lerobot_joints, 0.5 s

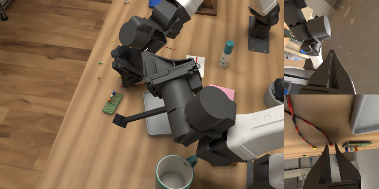R joints 45 36 87 19 106 20, 456 50 15, 60 22 -77, -34 94 1, 15. L joints 2 -18 159 -73 28 -47, 374 154 245, 40 -90 18, 29 31 90, 4. Camera 284 564 659, 14 -59 -79, -97 -23 0
{"right_j1.pos": 44.9, "right_j2.pos": 36.2, "right_j3.pos": 87.2, "right_j4.pos": 19.3, "right_j5.pos": 105.6, "right_j6.pos": 20.1, "right_grip.pos": 21, "left_j1.pos": 2.0, "left_j2.pos": -18.1, "left_j3.pos": 159.0, "left_j4.pos": -73.1, "left_j5.pos": 28.1, "left_j6.pos": -46.8, "left_grip.pos": 5}

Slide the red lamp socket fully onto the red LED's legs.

{"right_j1.pos": 44.6, "right_j2.pos": 37.2, "right_j3.pos": 85.9, "right_j4.pos": 19.7, "right_j5.pos": 105.5, "right_j6.pos": 19.9, "right_grip.pos": 21, "left_j1.pos": 2.0, "left_j2.pos": -18.1, "left_j3.pos": 159.0, "left_j4.pos": -73.1, "left_j5.pos": 28.1, "left_j6.pos": -46.8, "left_grip.pos": 0}
